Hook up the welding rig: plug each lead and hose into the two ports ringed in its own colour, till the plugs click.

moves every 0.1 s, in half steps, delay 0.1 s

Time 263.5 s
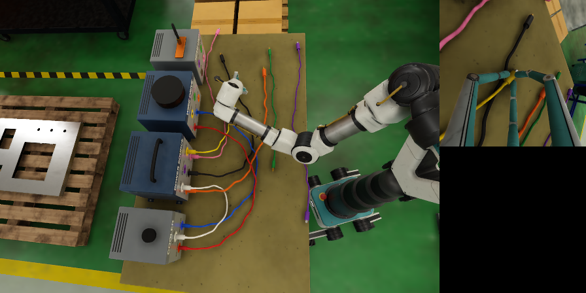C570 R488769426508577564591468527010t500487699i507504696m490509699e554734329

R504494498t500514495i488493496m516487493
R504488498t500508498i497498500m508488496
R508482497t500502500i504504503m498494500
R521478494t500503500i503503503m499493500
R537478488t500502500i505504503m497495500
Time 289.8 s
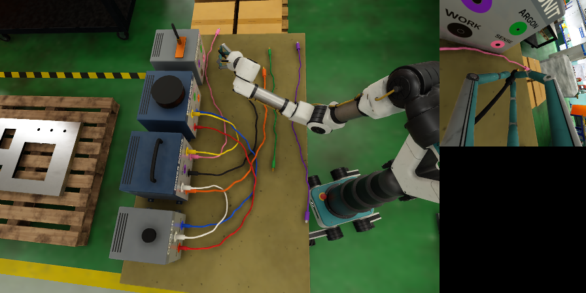C570 R471755462458553574563458566013t500487698i509505697m487509699e574744361

R502496496500494500500
R503496490500488500500
R502498484500478500500
R502498476500468500500
R501498470502460500500i489495496m517485492
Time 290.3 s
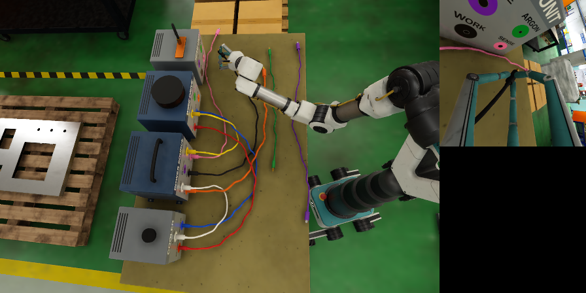C570 R471756460451553569556458572013t500487698i509505697m487509699e579745362

R501498468502454500500
R501498466502452502500
R500498464500452500500t499508498i496498499m511489495
R498498464500450500500e582486578
R498496464500450500500m512488494e581478588
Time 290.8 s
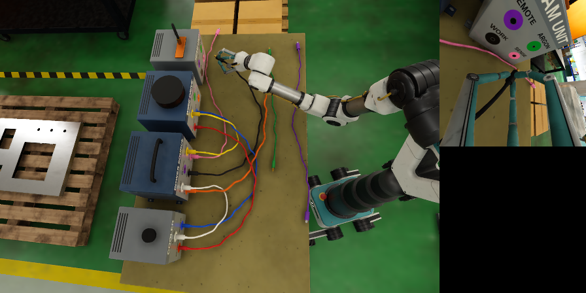C570 R469756452431552551530457585014t500486699i509505697m487508699e594746372

R499498466500450502500t499510497i493497498m514488494e580468595
R499500466500452502500t499512496i491496497m516487492e574462595
R497504466500452502500t499510497i494497498m514488494e566452598
R495510468502452500500t499510497i495498498e556446597
R489516473500458500500t499510497e539446587
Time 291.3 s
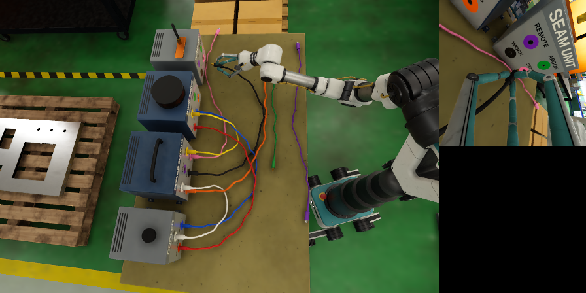C570 R467757444418551525500456590014t500486699i509505697m487508699e609739390

R482520478500466500500t499511496i493497497m515487493
R470520485500476500500t499510497i496498499m514488494
R463514494t499509497i497499499m513489494
R464508498t499509497
R472502499t499509497
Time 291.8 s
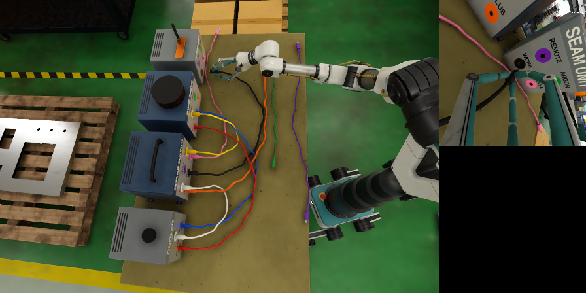C570 R460761440415551511485456588014t500486699i510505697m487508699e609732400

R484502500
hold
hold
R502496498
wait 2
R500496496500498500500
